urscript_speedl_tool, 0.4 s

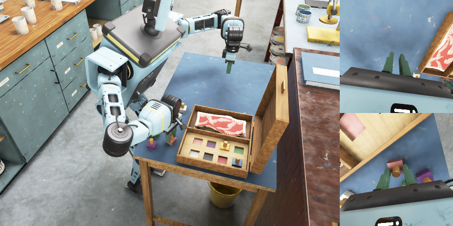R 5 962 885, 0 100 0, -60 0 -80, 34. L 317 819 1240, 1 100 0, -28 0 -96, 16. Base. Camera 996, 0 67 74, 100 0 0

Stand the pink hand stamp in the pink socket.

speedl(in_tool([0.000, 0.000, 0.000, 0.00, 0.00, 0.00]), a=5) # right
rq_move(202) # right
speedl(in_tool([0.000, 0.000, 0.000, 0.00, 0.00, 0.00]), a=5) # left
rq_move(217) # left
set_base([0.000, 0.000, 0.000])
